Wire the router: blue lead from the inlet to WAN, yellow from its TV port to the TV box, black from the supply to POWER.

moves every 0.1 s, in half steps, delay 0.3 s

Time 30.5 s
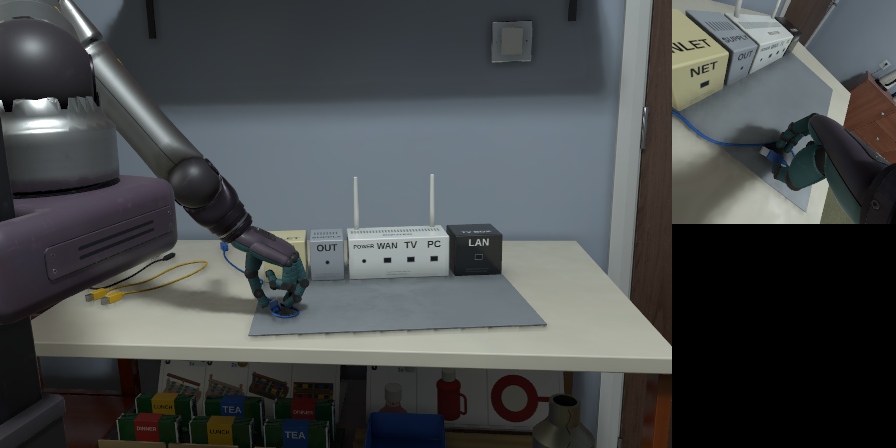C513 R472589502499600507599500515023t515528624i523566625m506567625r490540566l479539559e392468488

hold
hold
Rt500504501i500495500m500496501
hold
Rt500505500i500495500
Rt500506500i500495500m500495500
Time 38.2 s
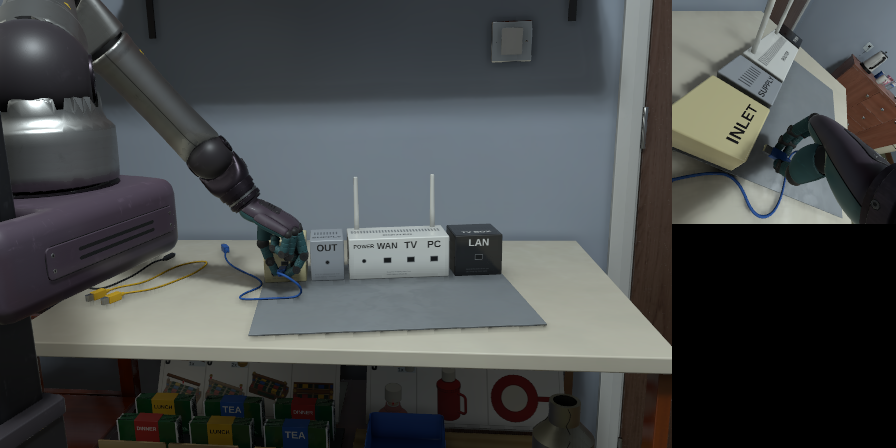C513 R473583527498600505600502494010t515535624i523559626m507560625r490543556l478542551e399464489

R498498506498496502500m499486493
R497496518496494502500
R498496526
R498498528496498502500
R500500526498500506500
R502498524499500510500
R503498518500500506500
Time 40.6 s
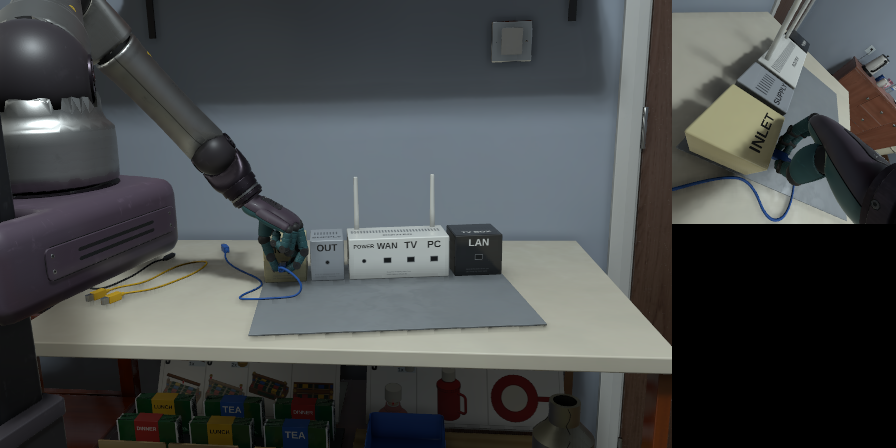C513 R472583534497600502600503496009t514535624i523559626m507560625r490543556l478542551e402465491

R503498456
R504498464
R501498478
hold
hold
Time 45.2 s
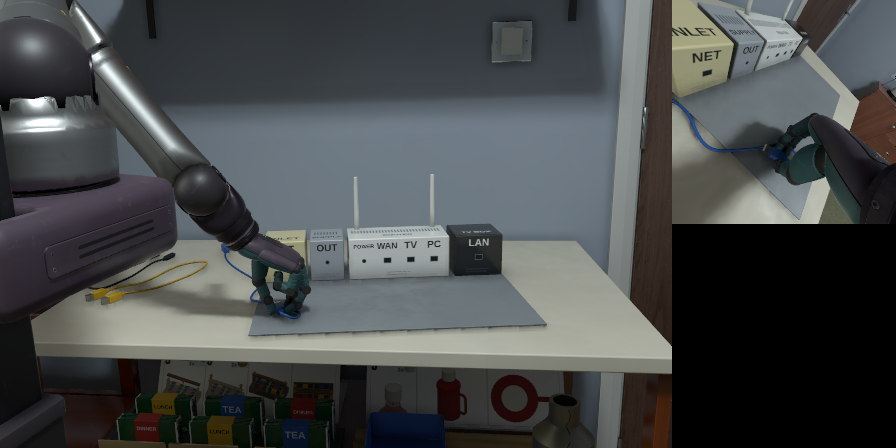C513 R474590499498600506596500526010t515534624i524560626m507560625r490543556l478542551e395469490

Rt500492500i500508500m500509500r500498504l500498503
Ri500506500m500505500r500499504
Rt500497500r500498507l501498506
Rl501499503
Rr500500504
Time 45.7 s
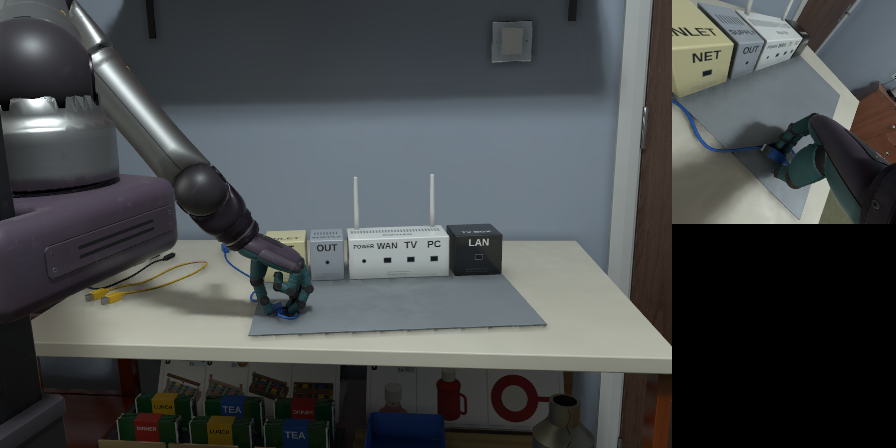C513 R474590499498600506596500526028t515525625i524568626m507568625r490542559l478540553e395469490

Rr500500502l500500502
Ri500499500r500500502
hold
Rr500500502l500500502
Rm499500500
R502490498
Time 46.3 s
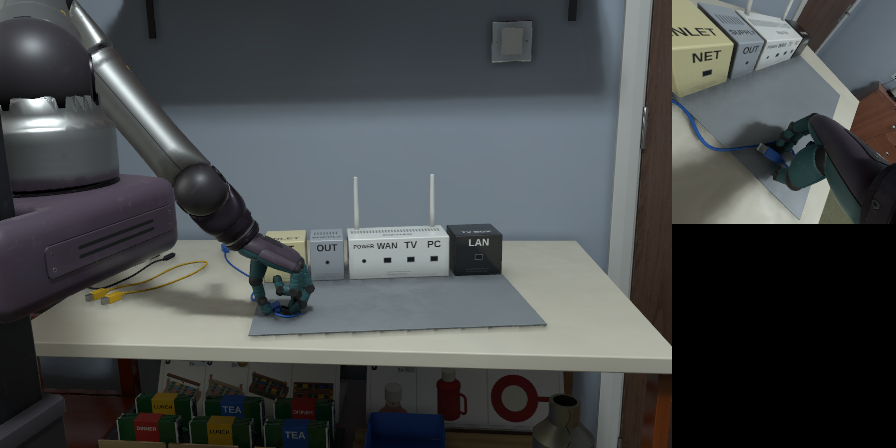C513 R474590499498600506596500526027t515526625i524567626m507568625r490541566l478539559e395469490

R502478496
R503462492502498500500l501500500
R503454488
R505464484
R505480484500498500500
hold
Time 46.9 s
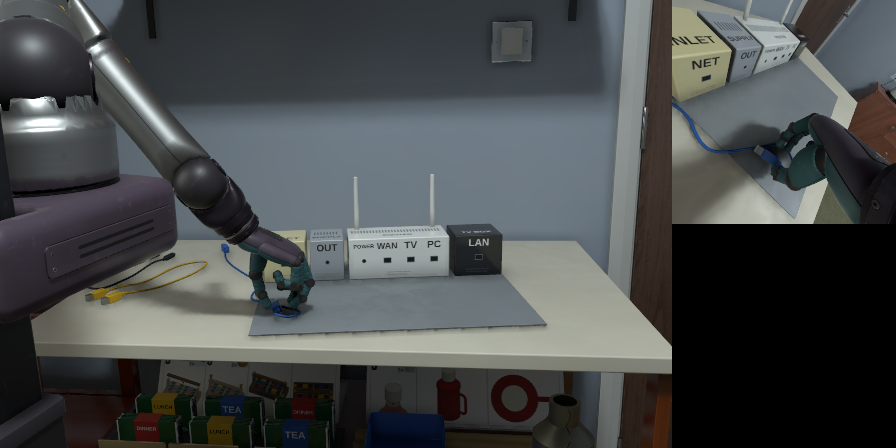C513 R475584498498600507596500527027t515526625i524567626m506568625r490541566l479539559e396465488

hold
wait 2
R498504502502504502500t500504499i500497499m500499500
R495510508504508502500t501513497i499493498m500495498r500500498l500500499
R489518519504512502500t500505499i500497499m500499499r500500499l500499500
R486524523506514502500t501512497i499494499m500495498r500500498l500500499
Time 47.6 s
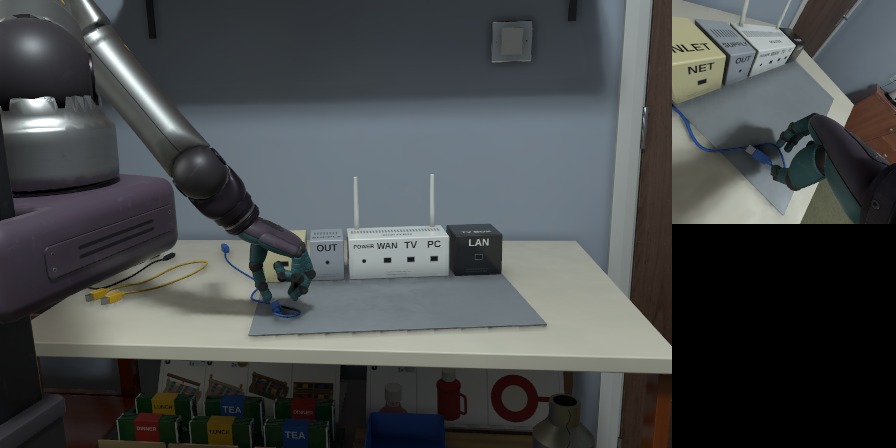C513 R475583497498600507596500528027t515526625i524567626m506568625r490541566l479539559e397462488

R487528519504512502500t499496501i501501501m500499501r500500501l500500501
R495530510t500503499i500499500m500498500r500499500l500501500
R498526502t499493502i501503501m500500502r500500501l500500501
R502522500
Rt500495502
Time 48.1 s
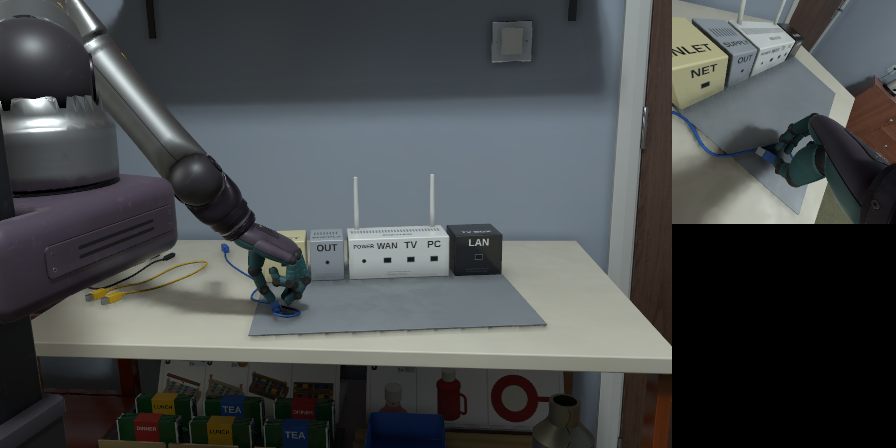C513 R473587501498600510598500520012t515535623i523561625m506563624r490541565l479539559e394467489

hold
hold
Rm501502501
hold
hold
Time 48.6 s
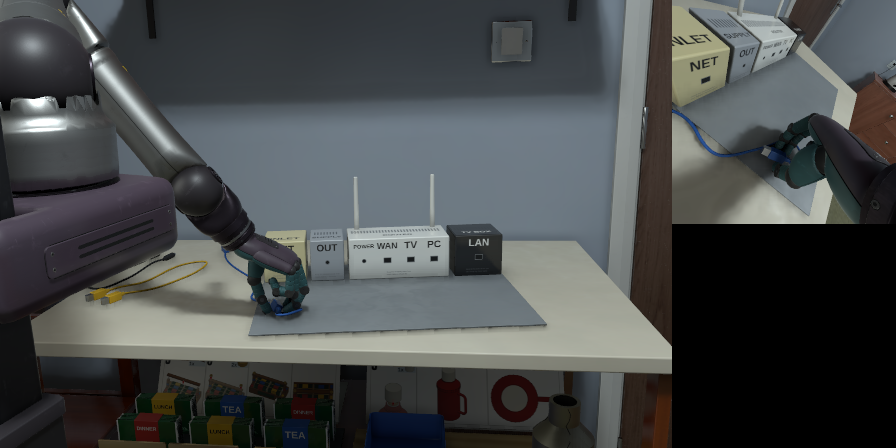C513 R473590501498599510598500519019t515530625i524564625m506562625r490540566l478539560e394469490

Rt500506500i500495500m500496501
hold
Rt500507500i500494500
Rt500500499i499494500m500500501
Rt500507498i499497499m500498499
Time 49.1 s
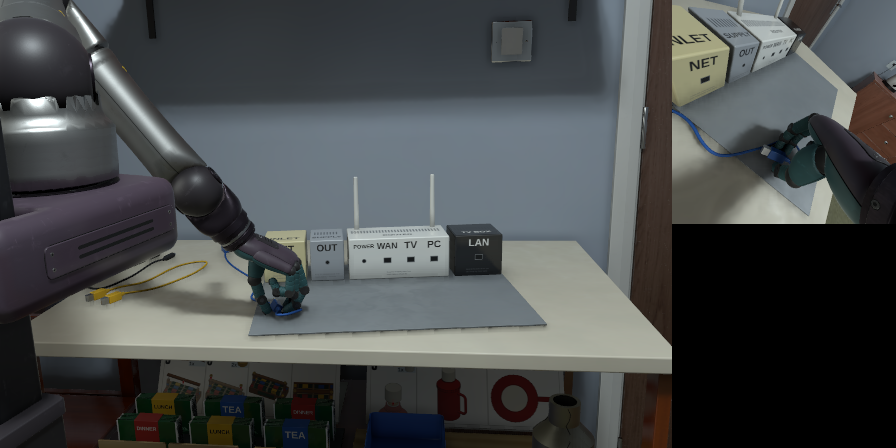C513 R473590501498599510598500519015t515532625i524561626m507561625r490540566l478539560e394469490

Rt501516495i498493497m500493498r500500498l500500498
Rt502524492i498490496m499490496r500500497l501500497
Rt503524491i498489496m499490496
Rr500500497l501501497
Rr500500497
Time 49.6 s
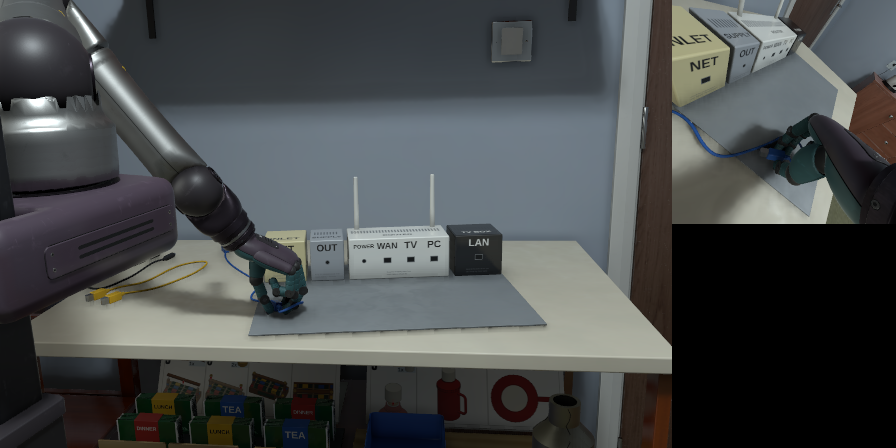C513 R473590501498599510598500519007t514536624i524558625m507558625r490540564l479539558e394469490

R500500496l500500498
R500496496r500500497l500500498
R500488496
R500476496t503519493i498491497m500492497r500501497l500501498
R502462498t502516494i499492497m500494497l500501498
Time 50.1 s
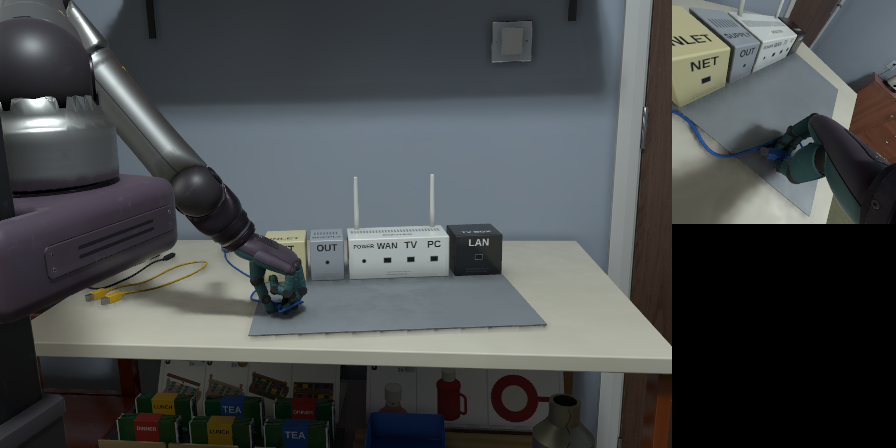C513 R473590501498599510598500519006t514536624i524558625m506558624r490540561l479540555e394469490

R502450498r500501498
R502454498m499493497l500501498
R502468498r499501499
hold
R500494498
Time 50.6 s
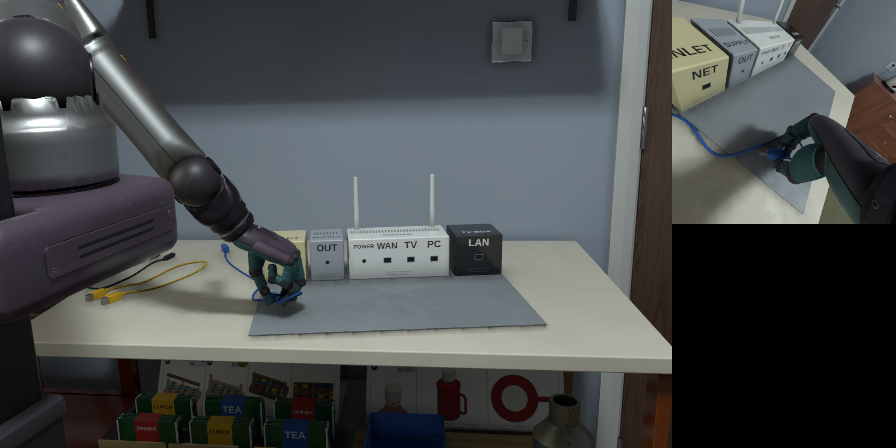C513 R473584501498599510598500519007t514536624i525557625m506558624r490541557l478541552e395462487

Rr500501499
hold
hold
R492500499
R482500497500498500500
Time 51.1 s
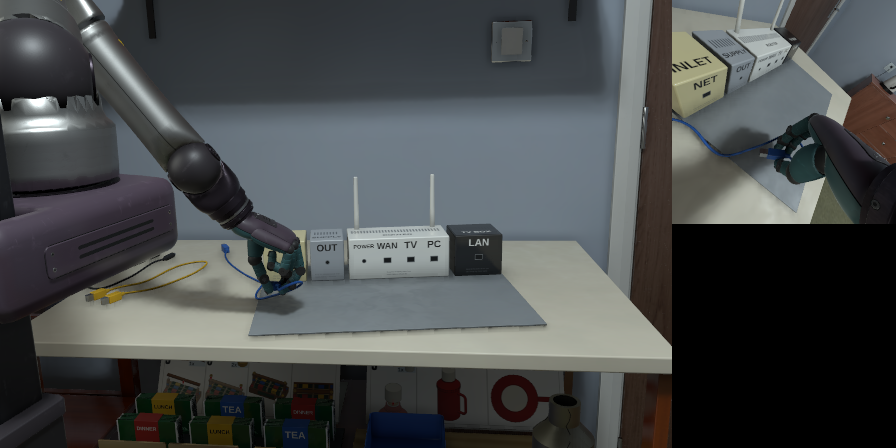C513 R473582501498599510598501519006t514536624i525558625m506557625r490543556l478542550e395460486

R462502497
R444502496500496500500
R429506495500496500500
R423510493500494500500
R421518493
R425524495498494500500
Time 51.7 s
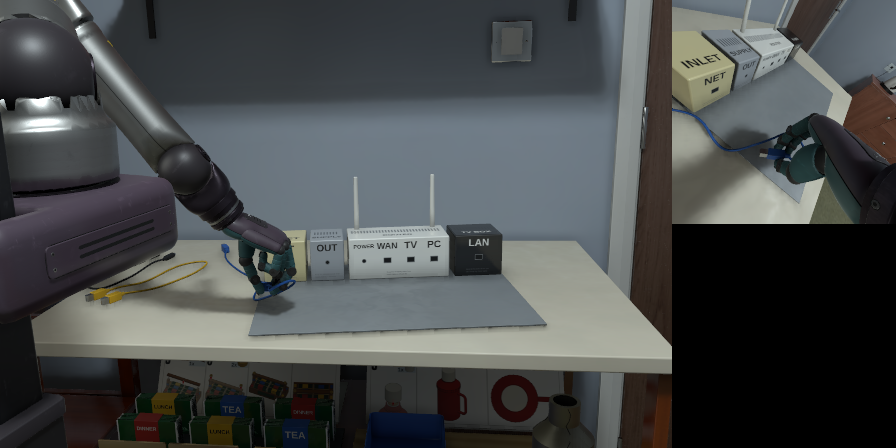C513 R466582501498599510598500521006t514536624i525558625m506557625r490543556l478542550e387461482

R438524496
R456522497
R474524496500498500500
R488526497
R496524498
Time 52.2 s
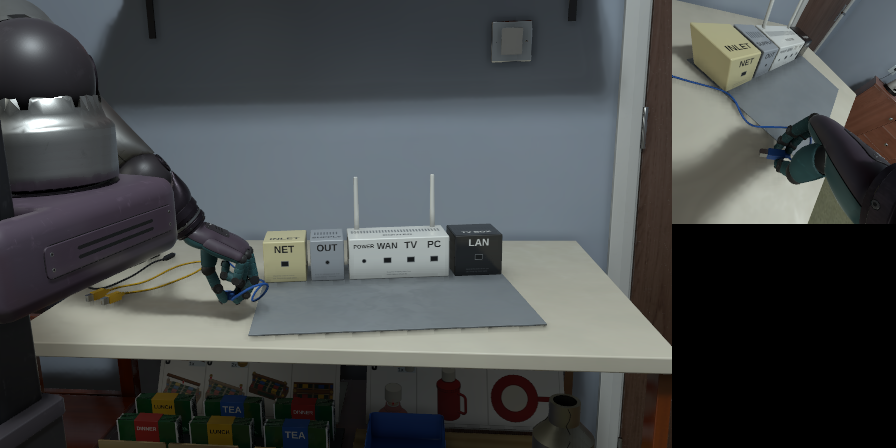C513 R452586500497600509597500524006t514536624i525558625m506557625r490543556l478542550e374465476

R500518498
R502510498500500500500
hold
hold
hold
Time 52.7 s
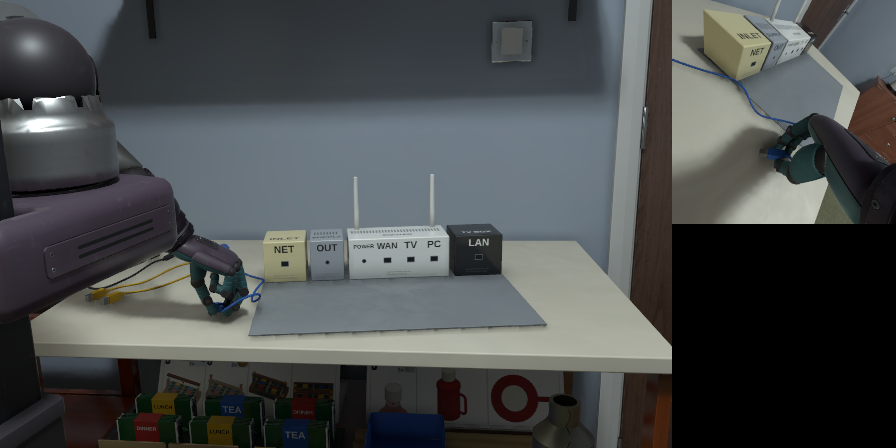C513 R449590500497600509597500525006t514536624i525558625m506557625r490543556l478542550e372469476

Rt502515495
Rt502510497i498497499m500498499r500499502l500499501
Rt501499499i500504500m501504500r500498506l501499503
Rt501491500i500508500m501509501l501498507
Rt501490501i500508500m500509501l500499505
R500498498t500491501i499506500r500500502l500499503
